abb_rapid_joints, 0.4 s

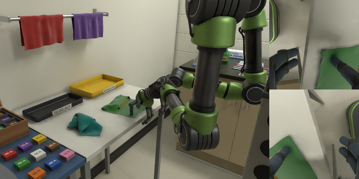R joints -14 -20 119 -25 -49 -146, 446 -178 3, 25 0 -97, -95 21 -25, 97, tips 0 -57 147, 12 57 148, -12 57 148. L joints -46 -6 106 -45 -63 -122, 448 -22 3, 29 0 -96, 95 7 29, 62, tips 0 41 145, 12 -38 146, -12 -38 146. Torso joints 660. Base. Camera -88 822 549, 52 -77 -37, -83 -56 2
T_ROB_R: MoveAbsJ [-13.5,-20.4,119.0,-24.9,-49.3,-145.6], vmax, fine, tool0;
T_ROB_R: g_MoveTo 97.4;
T_ROB_R: Set_thumb [0.0,-57.1,146.6];
T_ROB_R: Set_index [11.5,57.5,147.8];
T_ROB_R: Set_middle [-11.5,57.2,148.0];
T_ROB_L: MoveAbsJ [-46.4,-6.4,106.1,-45.4,-63.2,-121.7], vmax, fine, tool0;
T_ROB_L: g_MoveTo 61.6;
T_ROB_L: Set_thumb [0.0,40.6,145.3];
T_ROB_L: Set_index [11.5,-38.0,146.3];
T_ROB_L: Set_middle [-11.5,-38.2,146.5];
Set_torso [660.4];
Set_base [0.0,0.0,0.0];

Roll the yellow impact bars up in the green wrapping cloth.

T_ROB_R: MoveAbsJ [-15.7,-24.8,119.1,-33.2,-40.8,-137.0], vmax, fine, tool0;
T_ROB_R: g_MoveTo 71.9;
T_ROB_R: Set_thumb [0.0,-42.8,145.8];
T_ROB_R: Set_index [11.5,42.7,146.9];
T_ROB_R: Set_middle [-11.5,42.4,147.1];
T_ROB_L: MoveAbsJ [-49.0,-9.4,106.6,-52.3,-60.9,-115.4], vmax, fine, tool0;
T_ROB_L: g_MoveTo 54.8;
T_ROB_L: Set_thumb [0.0,35.9,145.5];
T_ROB_L: Set_index [11.5,-34.6,146.5];
T_ROB_L: Set_middle [-11.5,-34.7,146.4];
Set_base [-0.2,0.0,0.0];
